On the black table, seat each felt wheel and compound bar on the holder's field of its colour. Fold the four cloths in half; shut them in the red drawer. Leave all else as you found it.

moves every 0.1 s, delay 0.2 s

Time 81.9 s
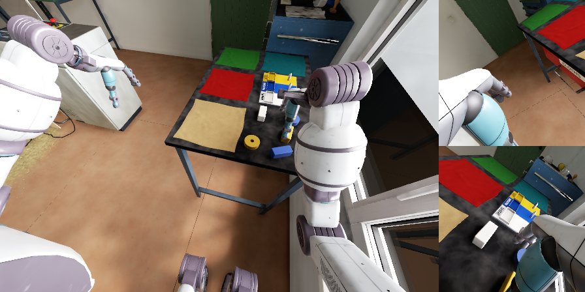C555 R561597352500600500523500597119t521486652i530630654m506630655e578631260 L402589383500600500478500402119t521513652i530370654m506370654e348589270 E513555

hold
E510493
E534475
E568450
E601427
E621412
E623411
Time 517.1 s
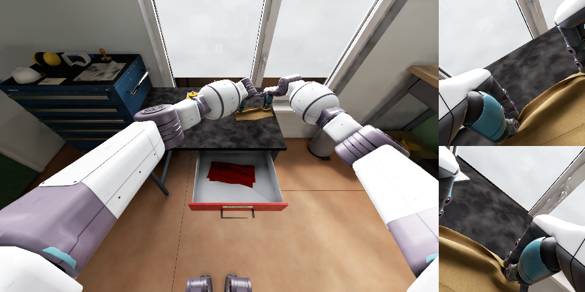C552 R575645453500600504484496599000t520550655i530564655m505565656e606582315 L531645443500600504516504401000t522449653i530430655m506432655e455574331 E500552

R501504499t502516495 Lt499496500m500506499
Lt500498499i500506498m500502498
Lt500494498i500510498m501504498
Lt501489496i500512497m501505497
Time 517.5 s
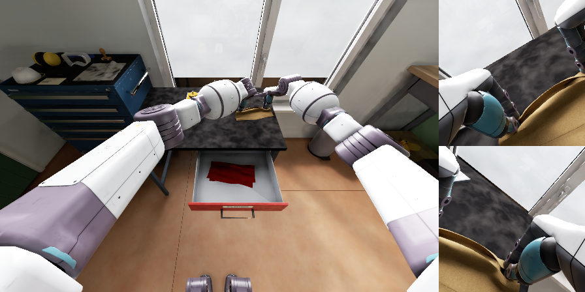C552 R575645453500600504484496599000t520550654i530562655m506564655e606582315 L531645443500600504516504401000t522448654i530431655m505435656e455574331 E500552

Lt501487496i499512496
Li499511496
Lm500505498
hold
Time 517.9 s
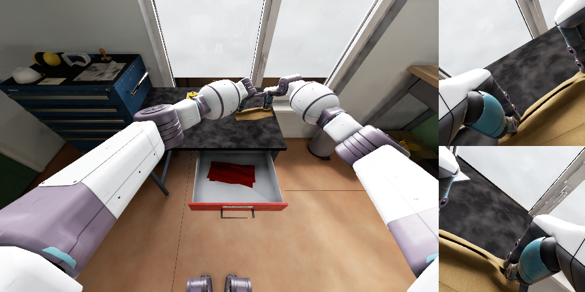C552 R575645453500600504484496599000t520550654i530562655m506564655e606582315 L531645443500600504516504401000t521447653i530436655m506436655e455574331 E500552

hold
Lm501506497
R501503499 L500503499
R501501499 L499501499
R501497498 L499497499
R500492496499500500500 L499493498
R499486495t503516495 L498487498499499500500
R499483494499499500500 L497484497
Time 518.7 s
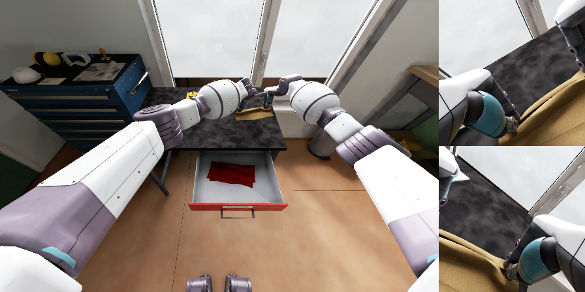C552 R575644452500600503484497599000t520550654i530561654m506563655e607581314 L530644442499600504516504401000t521447653i530435655m506436655e454574331 E500552

R498481493 L497482497499499500500
R498482493 L497483497
R498482493499500500500 L497483497498500500500
R498482492498501500500 L497484496
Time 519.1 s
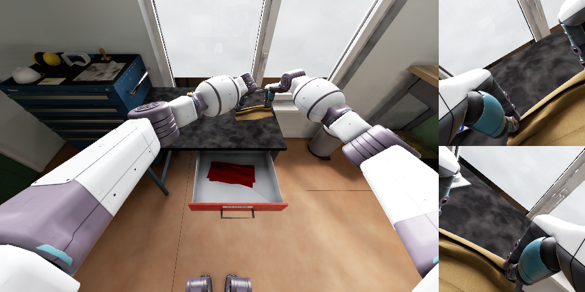C552 R575638450500600502483498599000t519550654i530560654m506563655e611580313 L529638441500600503517503401000t521447653i530435655m506436655e451572332 E500552

R497482491499502500500 L497484495499501500500e490491503
R496483490499502500500 L497484494499502500500
R496484490499502500500 L496483494499503500500
R496484490499502500500 L496484493
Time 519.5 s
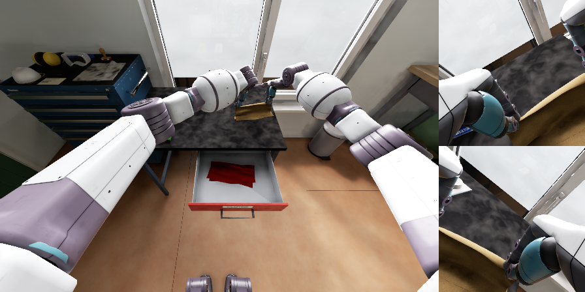C552 R574631446500600501484499599000t519550654i530560654m506563655e614578311 L528631439500600502516502401000t521447653i530435655m506436655e447569333 E500552

R496485489499502501500 L495485493499502500500
R495485488499502501500e510494496 L495486493499502500500
R495487486499502500500e510494495 L494487491499502500500
R493488486499502500500e509496495 L493487490499502500500
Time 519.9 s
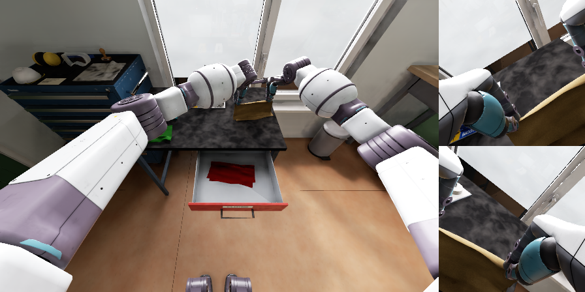C552 R572624442500600501487499599000t519550654i530560654m506563655e618577309 L527624437500600501513501401000t521447653i530435655m506436655e442567333 E500552

R492492484499503500500 L493489488499503500500
R493494483499503500500 L491492487499503500500
R492495483499503500500 L492493486499503500500
R492495483 L492494486499503500500e481498498
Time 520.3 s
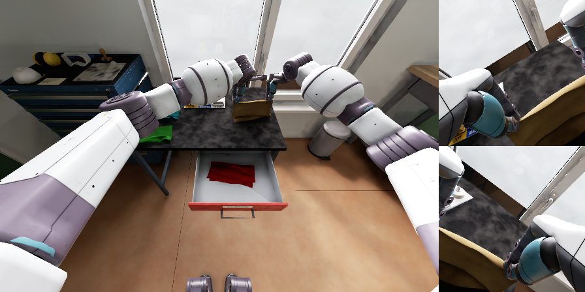C552 R569619436500600500491500600000t519550654i530560654m506563655e622575307 L524619433500600500510500401000t521447653i530435655m506436655e435566333 E500552

R491496483500502500500 L492496485e481498497
R492496483500502500500 L490496486500502500500e481499497
R491496483499502500500 L491496485499502500500e482500496
R492497482499502500500 L491497485499503500500
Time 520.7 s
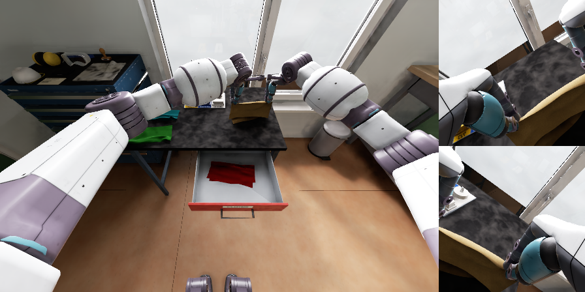C552 R566617429500600500494500600000t519550654i530560654m506563655e626576304 L520616427500600500506500400000t521447653i530435655m506436655e427565332 E500552

R491496482500502500500 L492496486
R492496483500502500500 L491496486499502500500
R493496486499502500500 L493496487499502500500
R495497488499502500500 L493497490500502500500
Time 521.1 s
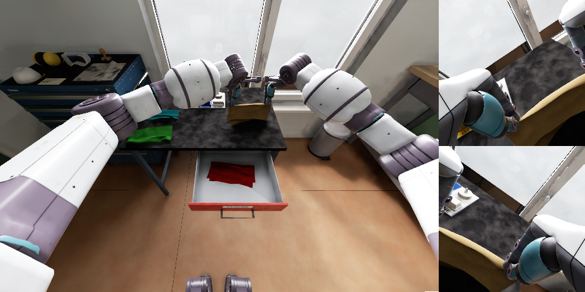C552 R563615422500600500498500600000t519550654i530560654m506563655e629577301 L517615421500600500503500400000t521447653i530435655m506436655e420566331 E500552

R496499492 L496499494
R497499496 L497499497
R499500498 L500499498499500500500
hold
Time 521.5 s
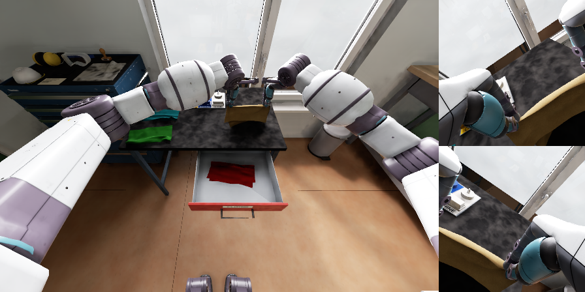C552 R560614417500600500500500600000t519550654i530560654m506563655e630577299 L514613416500600501500501400000t521447653i530435655m506436655e415566329 E500552

L500500500
hold
hold
hold
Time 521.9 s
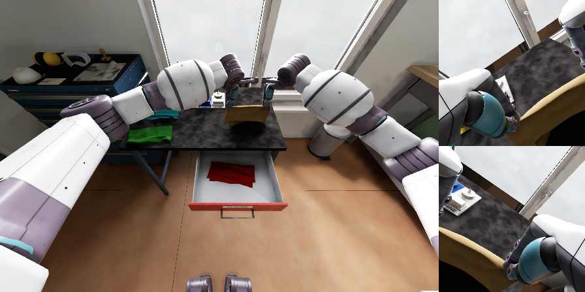C552 R560614416500600500500500600000t519550654i530560654m506563655e630577299 L514613416500600500500500400000t521447653i530435655m506436655e414566329 E500552

hold
hold
hold
hold
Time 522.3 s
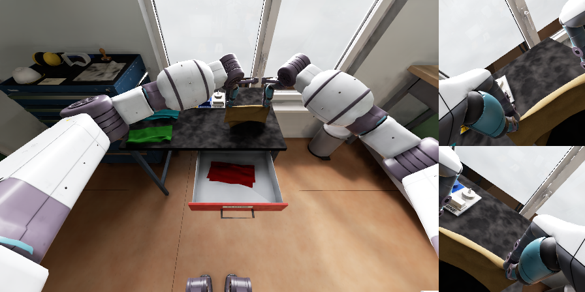C552 R560614416500600500500500600000t519550654i530560654m506563655e630577299 L514613416500600500500500400000t521447653i530435655m506436655e414566329 E500552

hold
hold
R500499502 L500499502
R499499504 L499498504
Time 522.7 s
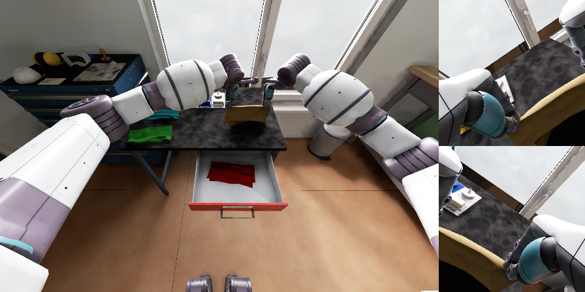C552 R560614416500600500500500600000t519550654i530560654m506563655e630577299 L514613416500600500500500400000t521447653i530435655m506436655e414566329 E500552

R498498507 L499497507
R498498510 L498496509
R497496514 L497493513
R495495517e490494512 L495492517e503491503
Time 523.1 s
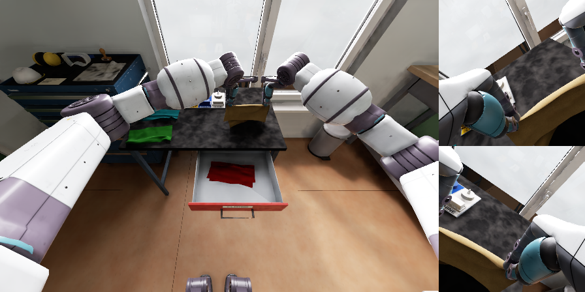C552 R560613418500600500500500600000t519550654i530560654m506563655e629577300 L514612418500600500500500400000t521447653i530435655m506436655e415566330 E500552

R494496518 L495492518e503490504
R494499515 L494495517
R493508506 L495503509501501500500
R495512497 L495512499
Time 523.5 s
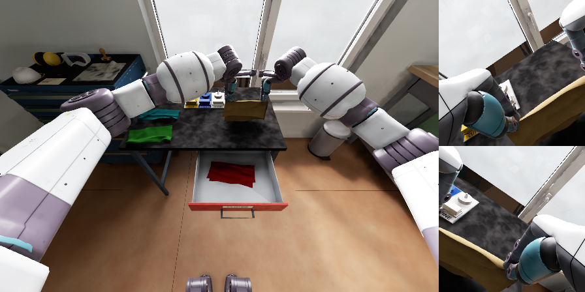C552 R558612425500600499500501600000t519550654i530560654m506563655e625575305 L512609424500600499500499400000t521447653i530435655m506436655e417562331 E500552

R496515489 L495517491
R497512486 L496516487
R498510483 L497512485
R498509482 L498512483
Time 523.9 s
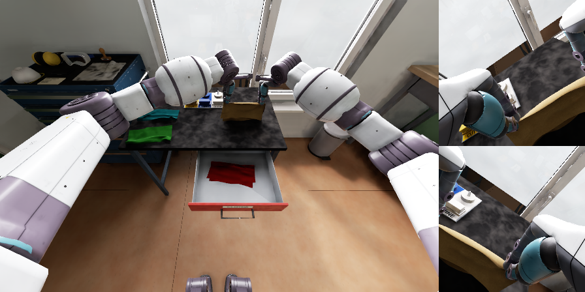C552 R556616423500600500500500600000t519550654i530560654m506563655e624577305 L510614424500600500499500400000t521447653i530435655m506436655e415565330 E500552

R499507482 L498510482
R498507481 L499509481e490504495
R499507481 L498509481499500500500e490503495
R498508481 L499509481e491504495
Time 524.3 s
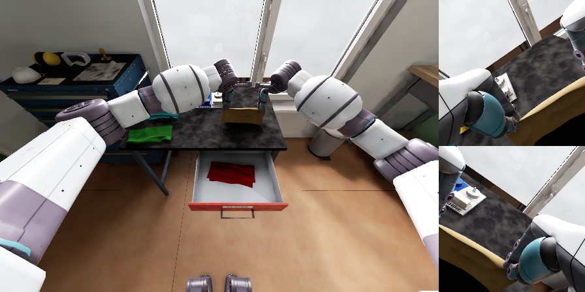C552 R555620416500600500500500600000t519550654i530560654m506563655e627580301 L509618417500600501500501400000t521447653i530435655m506436655e411568327 E500552

R498510482 L498510481
R499509483 L498510482
R499509483 L498509482
R498509482e509501490 L499510481
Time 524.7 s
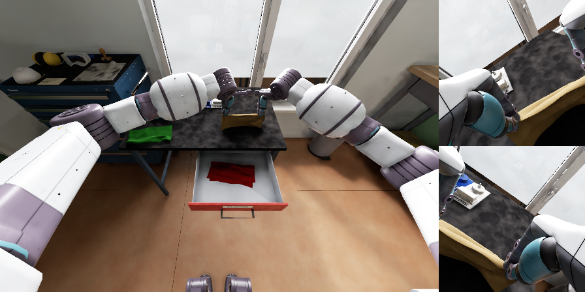C552 R554623408500600500500500600000t519550654i530560654m506563655e631582296 L508622409500600500500500400000t521447653i530435655m506436655e407571325 E500552

R498509482 L499509482
R499510483 L498510483
R499511483 L499511482
R500511483 L500512482e494505495
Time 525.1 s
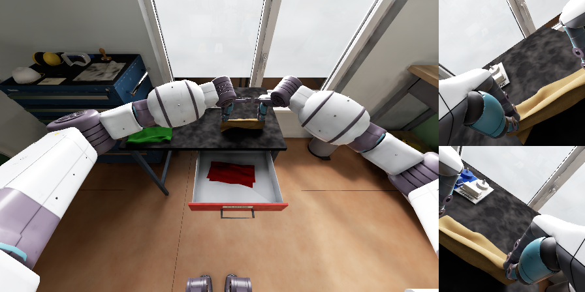C552 R554627401500600500500500600000t519550654i530560654m506563655e634583292 L508626402500600500500500400000t521447653i530435655m506436655e403574323 E500552

R501512484 L500512483e495504496
R500512484 L500512484
R499513484 L500513483
R499513485 L500513484
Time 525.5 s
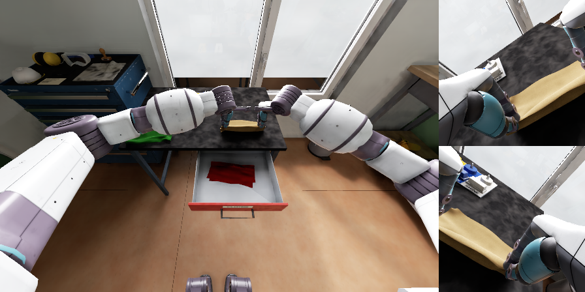C552 R554632394500600500500500600000t519550654i530560654m506563655e637584287 L507631394500600500500500400000t521447653i530435655m506436655e401576321 E500552

R500514485 L499514484
R500514485 L500515485
R500514486 L500514486
R500513487 L500515486e497506496
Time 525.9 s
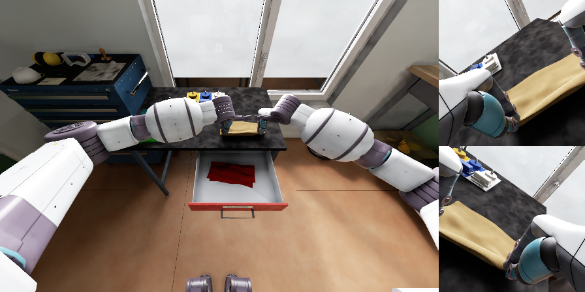C552 R553637388500600500500500600000t519550654i530560654m506563655e639586283 L507636388500600500500500400000t521447653i530435655m506436655e399580318 E500552

R500512488 L500512488
R500510490 L500510490
R501506494 L500506493
R500504496 L500505496
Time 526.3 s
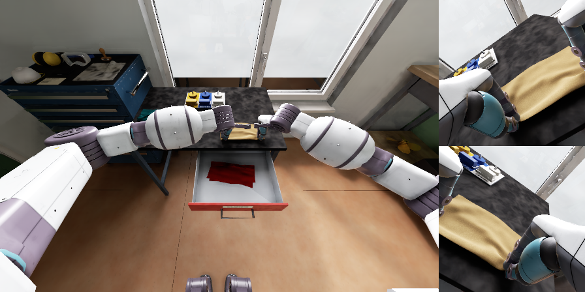C552 R553642382500600500500500600000t519550654i530560654m506563655e641588279 L507641382500600500500500400000t521447653i530435655m506436655e398583316 E500552

R500502499
hold
L500500500
hold
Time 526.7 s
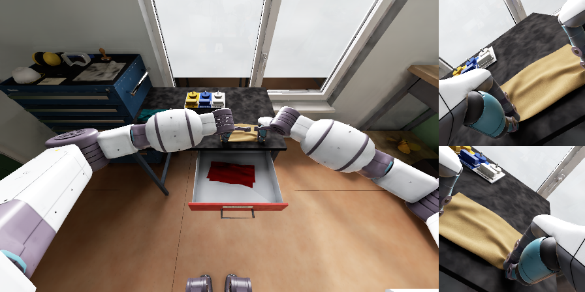C552 R554644381500600500500500600000t519550654i530560654m506563655e641589278 L507643381500600500500500400000t521447653i530436655m506436655e397584315 E500552

Lm500505498
Lt501498498i500501499m500497499
L501499501499500500500t501512500i500487501m500488500
L501498501t500526501i500477500m500471502
L500497502498500500500t501524501m500476501
L500497502t500518500i500485499m500484499
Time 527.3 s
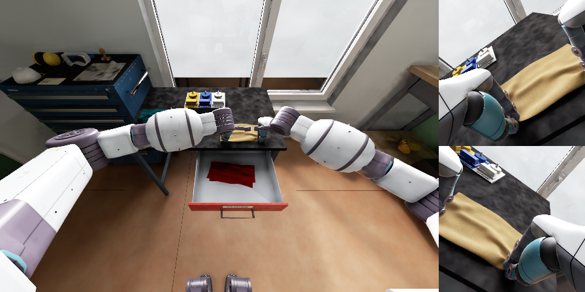C552 R554644381500600500500500600000t519550654i530560654m506563655e641589278 L508643381500600499500499400002t521452653i530430656m506430654e398584315 E500552

L500496503i500492499m500496498
L500496503499500500500
L500496504
L500497504499500500500
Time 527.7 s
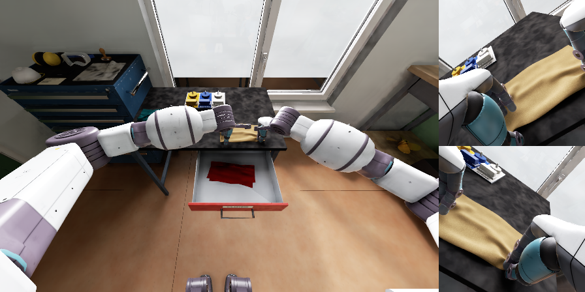C552 R554644381500600500500500600000t519550654i530560654m506563655e641589278 L508642382500600498500498400044t521474653i530410655m506409654e398583316 E500552

L500498504498500500500
L500499504
L500499503499500500500
L500500503499500500500
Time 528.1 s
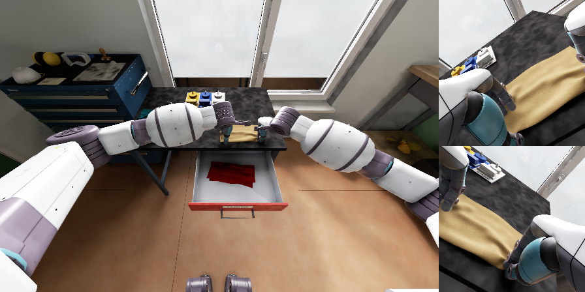C552 R554644381500600500500500600000t519550654i530560654m506563655e641589278 L508640383500600495500495400046t521475653i530409655m506409654e399582317 E500552

L500501503
L500503502499500500500
L500504501499500500500
L500504501
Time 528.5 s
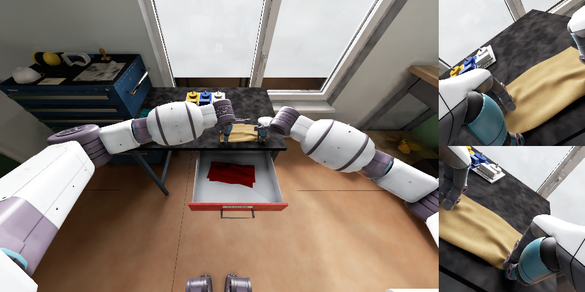C552 R554644381500600500500500600000t519550654i530560654m506563655e641589278 L508641385500600494500494400046t521475653i530409655m506409654e399582317 E500552

L501505500
L500505499
L500505499
L500504500
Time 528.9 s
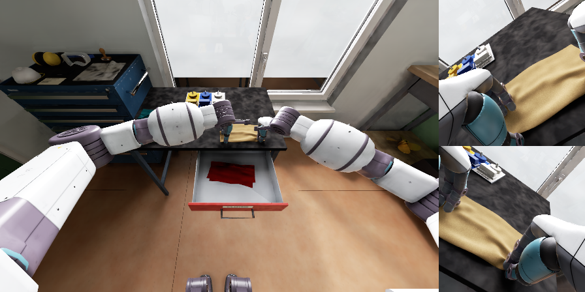C552 R554644381500600500500500600000t519550654i530560654m506563655e641589278 L508643385500600493500493400046t521475653i530409655m506409654e400583317 E500552

L500503500
Le500497501
hold
hold
